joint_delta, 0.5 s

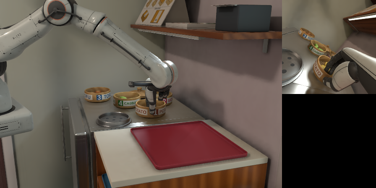R joints 41 51 76 33 90 -151, 658 -241 55, 20 29 -94, 54 76 35, 18, tips 22 47 177, 33 86 178, 9 86 178, -14 57 94, -30 55 84. Torso joints 536. Base. Camera -117 -1175 440, 59 77 -26, 79 -61 0

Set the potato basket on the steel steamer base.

R500501501501498498490t500501500i500490500m500490500r499500500l501500500 B500500500
